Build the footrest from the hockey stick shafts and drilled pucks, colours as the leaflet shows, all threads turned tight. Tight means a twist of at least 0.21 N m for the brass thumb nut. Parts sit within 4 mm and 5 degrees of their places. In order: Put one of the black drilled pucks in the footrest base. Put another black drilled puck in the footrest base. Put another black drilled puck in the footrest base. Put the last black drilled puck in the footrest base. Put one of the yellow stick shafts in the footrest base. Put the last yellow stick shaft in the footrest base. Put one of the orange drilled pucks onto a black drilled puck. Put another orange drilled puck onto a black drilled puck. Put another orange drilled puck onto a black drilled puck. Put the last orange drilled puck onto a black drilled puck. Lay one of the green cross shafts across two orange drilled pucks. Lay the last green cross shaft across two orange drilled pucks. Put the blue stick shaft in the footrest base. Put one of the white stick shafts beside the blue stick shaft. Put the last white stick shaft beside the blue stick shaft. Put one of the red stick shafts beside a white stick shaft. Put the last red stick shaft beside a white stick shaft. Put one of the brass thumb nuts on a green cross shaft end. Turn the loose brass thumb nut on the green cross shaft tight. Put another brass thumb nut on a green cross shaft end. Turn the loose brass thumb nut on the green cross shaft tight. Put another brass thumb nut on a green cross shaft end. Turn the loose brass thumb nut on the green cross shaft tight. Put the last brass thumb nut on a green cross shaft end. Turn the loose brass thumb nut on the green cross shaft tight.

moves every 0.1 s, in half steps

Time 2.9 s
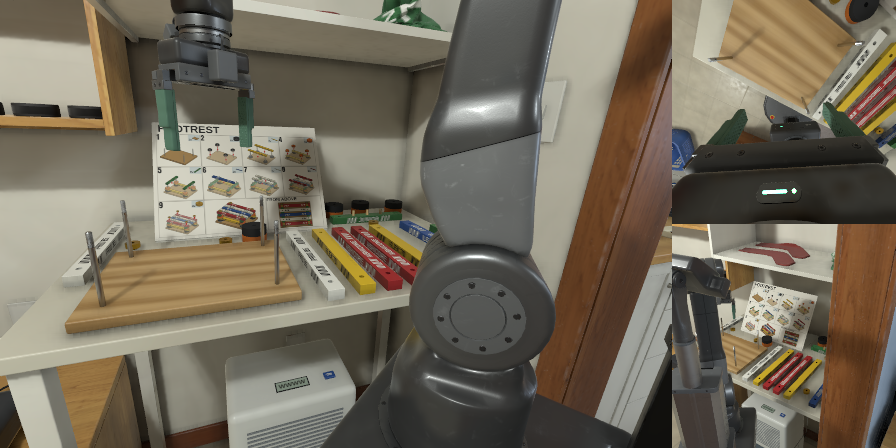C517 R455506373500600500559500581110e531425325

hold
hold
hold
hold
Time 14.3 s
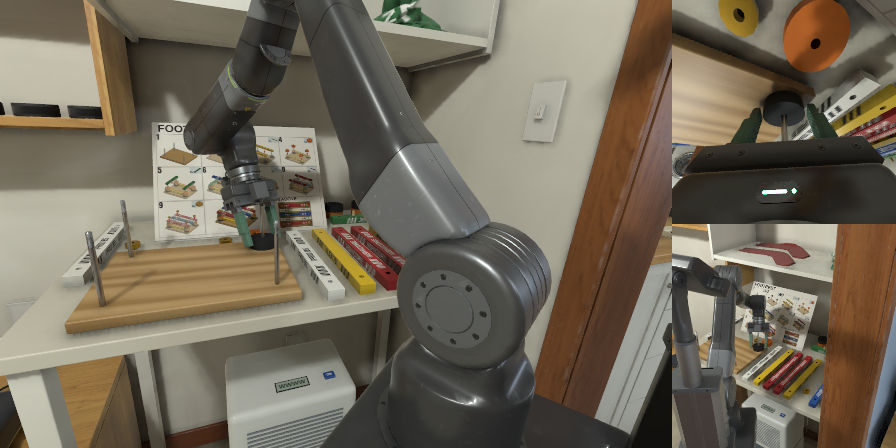C517 R464557416530592474565500576065e488447369

R532420492
R563422490
R585438500
R595456513
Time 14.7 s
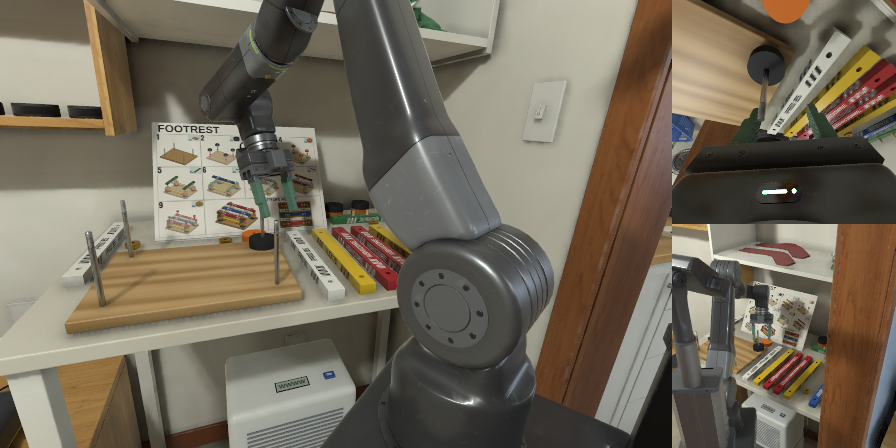C517 R476541415529592474565500576065e499439363

R588476538500504500500
R577490559500514500500
R556498566501540498500
R537498564501566498500
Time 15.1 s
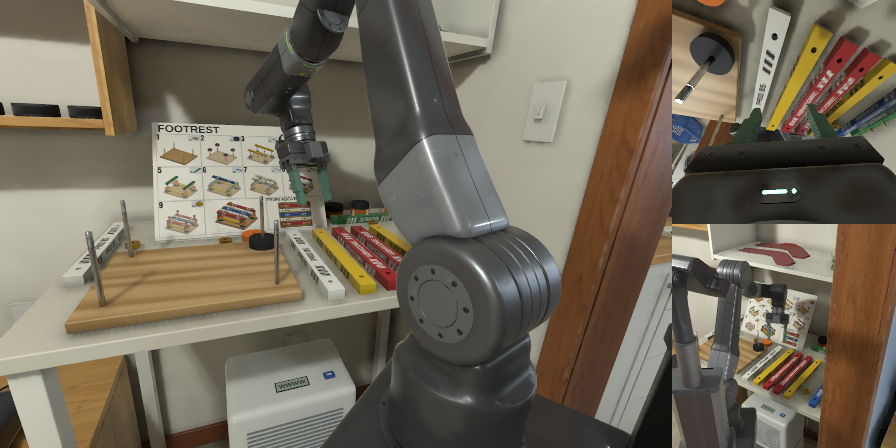C517 R492538427525592470576500565065e507439369

R529498565500578500500
R526498566500578500500
R522496569500578500500
R520496570500580500500
